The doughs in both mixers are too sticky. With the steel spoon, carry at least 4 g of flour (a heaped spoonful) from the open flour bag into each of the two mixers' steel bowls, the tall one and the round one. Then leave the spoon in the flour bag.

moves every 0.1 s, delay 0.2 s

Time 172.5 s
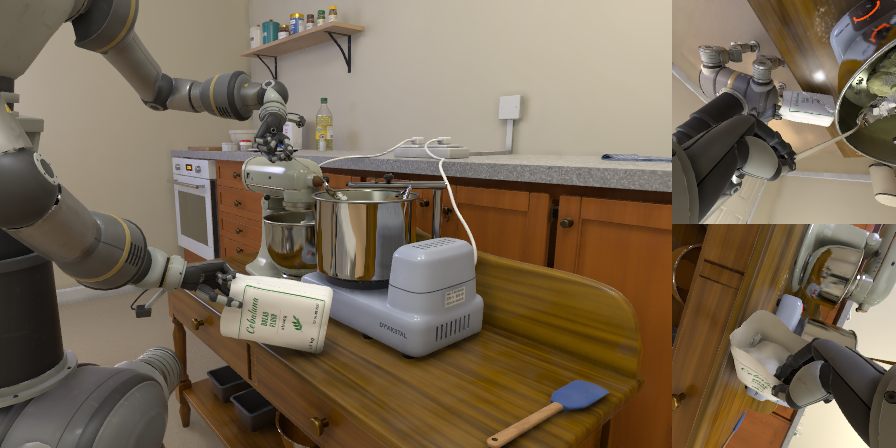C510 R454574449585542468536499593000t513532604i520543605m504544605r491536547l482535543e408511374 L475505493554531422566427516000t512466604i519457606m505456605r491464547l482464543e392466546

L517491507494500517500i497514493
L518492507494500517500
L519493507494500517500
L519495506494500515500i498516492
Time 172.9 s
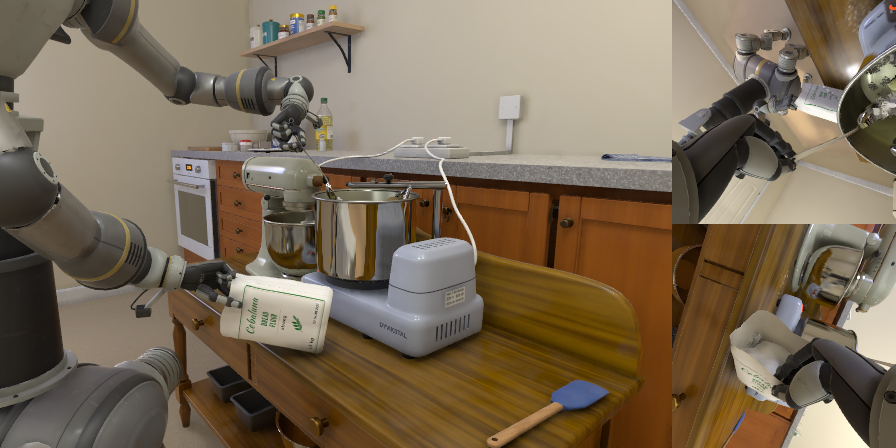C510 R454574449585542468536499593000t513532604i520543605m504544605r491536547l482535543e408511374 L482501496545537418583449522000t512465604i518456606m505456605r491464547l482464543e406467544

L516497505495500513500
L511499503497500509500
L506500501498500505500i497514493
L503501500499500502500
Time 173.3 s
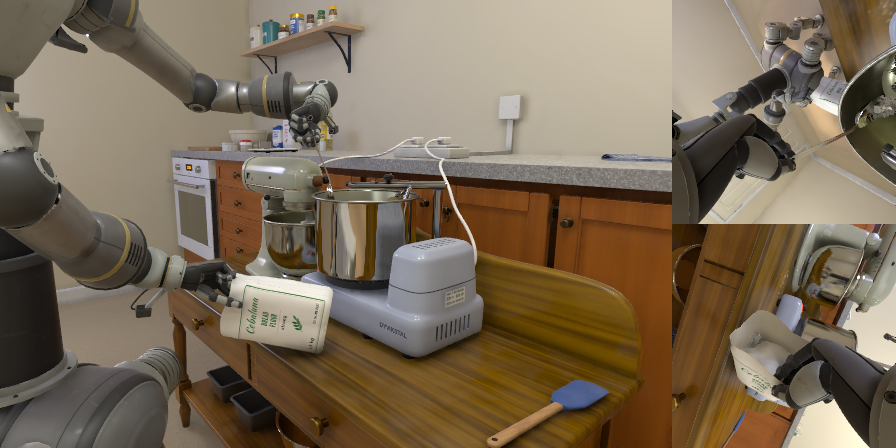C510 R454574449585542468536499593000t513532604i520543605m504544605r491536547l482535543e408511374 L489500498536539415592470526000t512466604i519457605m505456605r491464547l482464543e418471538

Li496512494
Ri497491496 Li496508496m499509494
Li497511495
Li499517492m500508496
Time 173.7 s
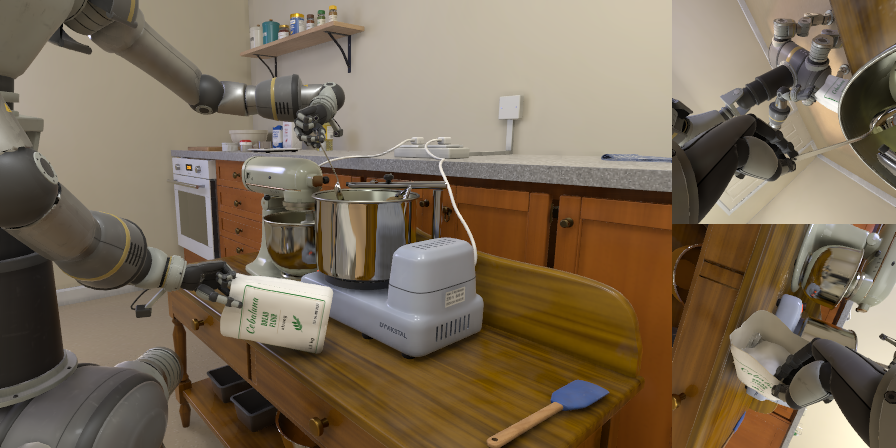C510 R454574449585542468536499593000t513532604i520543605m504544605r491536547l482535543e408511374 L490500498535539415593473526000t511466604i517457605m505456605r491464547l482464543e419471537

Li496513495m502504499
Ri500492497 Lt502478490i495507497m502506497
Li496510496m501508496
Li495508496m500510494
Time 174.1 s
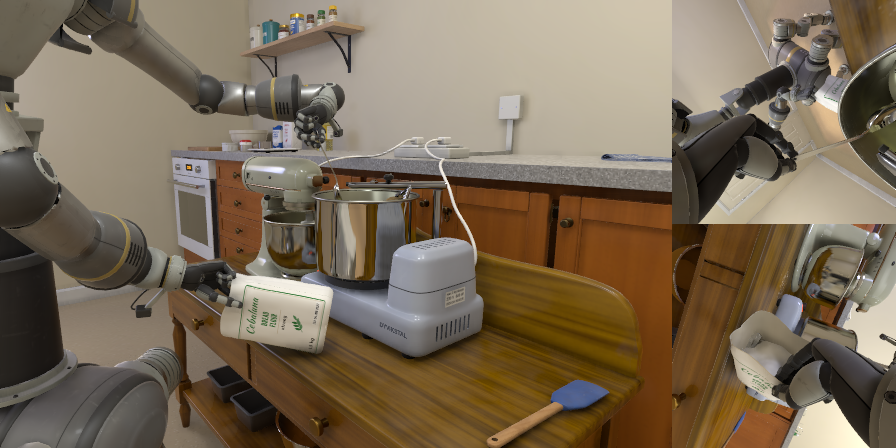C510 R454574449585542468536499593000t512532604i518543605m504544605r491536547l482535543e408511374 L490500498535539415593473526000t513466604i522458605m504455605r491464547l482464543e419471537

Ri498491496 L497500500501500499500t501480491i495511495
L493499498502500496500
L487496496503500491500i495513494m500509495
L481495493504500486500
